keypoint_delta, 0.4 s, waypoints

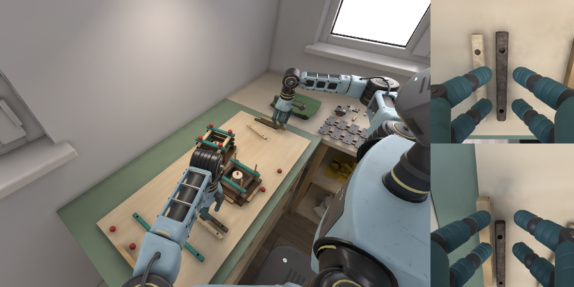R 309 612 800, 0 100 0, -64 0 -77, 20, tips 19 -18 131, 19 19 131, -19 18 131, -19 -18 131. L -24 611 343, 0 100 1, 64 0 77, 19, tips 19 17 131, 19 -17 132, -19 -18 132, -19 18 131. Base. Camera 681, 0 69 73, 100 1 0

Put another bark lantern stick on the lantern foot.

R500500500497500496503500503i500500500m500500500r500500500 L511529494499499499499499499i500500500m500500500r500500500 B500500500
